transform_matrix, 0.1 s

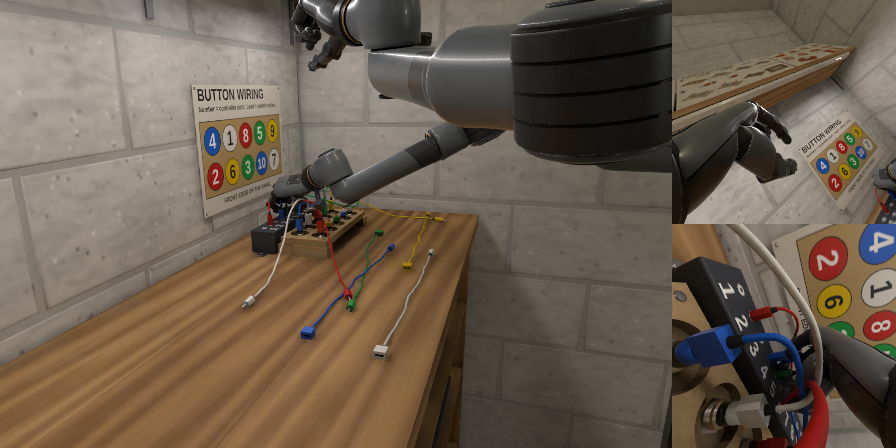R 805 -200 926, 37 -49 -79, 92 28 26, 0, tips 12 36 107, 25 56 110, 6 45 63, -14 43 56. L 541 121 1290, 71 -42 -57, -49 30 -82, 12, tips 16 -27 124, 25 -66 125, 6 -44 75, -13 -40 67. Base. Camera 152 840 1226, 42 -87 -27, -90 -43 -2
right matrix: -0.093 0.925 0.369 0.805 0.824 0.280 -0.493 -0.200 -0.559 0.258 -0.788 0.926; gripper: 0.000; thumb: 0.012 0.036 0.107; index: 0.025 0.056 0.110; middle: 0.006 0.045 0.063; ring: -0.014 0.043 0.056
left matrix: -0.511 -0.492 0.705 0.541 -0.860 0.296 -0.416 0.121 -0.004 -0.819 -0.574 1.290; gripper: 0.012; thumb: 0.016 -0.027 0.124; index: 0.025 -0.066 0.125; middle: 0.006 -0.044 0.075; ring: -0.013 -0.040 0.067
base: 0.000 0.000 0.000

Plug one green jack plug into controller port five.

right matrix: -0.101 0.927 0.362 0.804 0.826 0.281 -0.489 -0.199 -0.555 0.250 -0.794 0.914; thumb: 0.020 0.050 0.100; index: 0.024 0.040 0.100; ring: -0.013 0.042 0.056
left matrix: -0.511 -0.493 0.704 0.543 -0.860 0.297 -0.416 0.120 -0.004 -0.818 -0.575 1.290; index: 0.026 -0.066 0.125; middle: 0.006 -0.044 0.076; ring: -0.013 -0.041 0.067
